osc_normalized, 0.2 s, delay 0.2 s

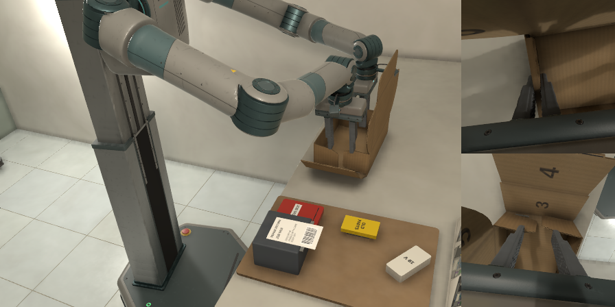R 601 -21 84, 4 16 -99, -98 21 -1, 52. L 653 214 30, 1 1 -100, -21 -98 -1, 10. Base. Camera 678 -1174 843, -29 78 -55, 96 28 -10

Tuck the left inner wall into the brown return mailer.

[0.000, 0.000, 0.000, 0.000, 0.000, 0.000, 0.16, 0.000, 0.000, 0.000, 0.000, 0.000, 0.000, 1.00, 0.000, 0.000, 0.000]
